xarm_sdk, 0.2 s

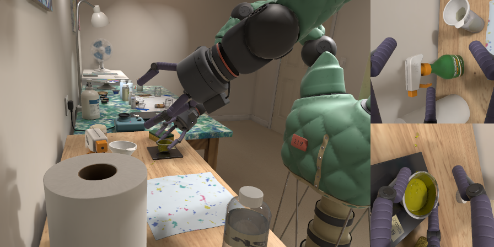R 600 -235 50, 78 35 -53, 48 21 85, 59. L 714 123 256, 60 -55 -58, -80 -42 -42, 94. Camera 821 607 372, -32 -90 -28, -94 32 5
right.set_servo_cartesian([599.6, -235.2, 49.6, 121.8, -0.3, 113.9])
right.set_gripper_position(496)
left.set_servo_cartesian([713.6, 123.0, 255.5, -144.1, -43.8, -88.8])
left.set_gripper_position(787)

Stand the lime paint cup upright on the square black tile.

right.set_servo_cartesian([599.1, -235.5, 43.4, 121.9, -0.2, 113.9])
right.set_gripper_position(465)
left.set_servo_cartesian([712.9, 123.5, 255.9, -144.0, -43.8, -88.8])
